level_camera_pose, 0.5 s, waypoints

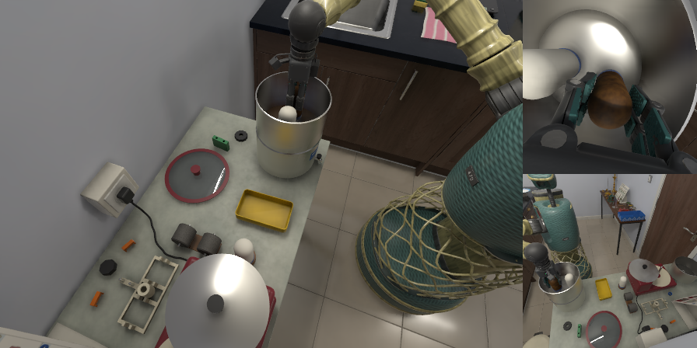R 109 565 637, 0 100 1, 22 -1 98, 50. Camera 805, 0 85 53, 100 0 0
R527641409500600501522499598050

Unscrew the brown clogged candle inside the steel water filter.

R527641409500600501425500566040
